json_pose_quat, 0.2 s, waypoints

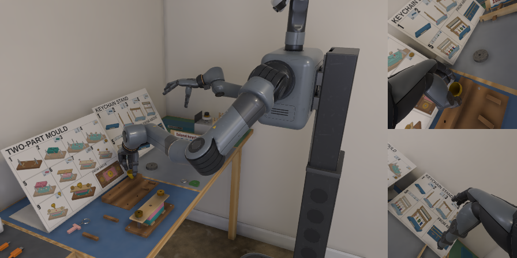R 590 -101 273, 49 13 -86, 83 22 50, 96, tips 17 -13 122, 29 106 123, 6 107 125, -18 107 121. L 591 260 60, 0 0 -100, -86 51 0, 48, tips 17 -15 123, 26 -79 125, 6 -79 124, -13 -41 66. Camera -159 1156 682, 43 -83 -36, -89 -46 1
{"right": {"position": [0.590, -0.101, 0.273], "rotation": [0.159, 0.588, 0.766, 0.207], "gripper": 0.096, "thumb": [0.017, -0.013, 0.122], "index": [0.029, 0.106, 0.123], "middle": [0.006, 0.107, 0.125], "ring": [-0.018, 0.107, 0.121]}, "left": {"position": [0.591, 0.260, 0.060], "rotation": [0.001, 0.493, -0.870, 0.000], "gripper": 0.048, "thumb": [0.017, -0.015, 0.123], "index": [0.026, -0.079, 0.125], "middle": [0.006, -0.079, 0.124], "ring": [-0.013, -0.041, 0.066]}}

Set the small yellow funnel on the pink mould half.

{"right": {"position": [0.589, -0.101, 0.273], "index": [0.029, 0.106, 0.124]}, "left": {"position": [0.591, 0.261, 0.055], "rotation": [0.001, 0.494, -0.870, 0.000], "thumb": [0.017, -0.014, 0.123], "index": [0.027, -0.079, 0.125]}}
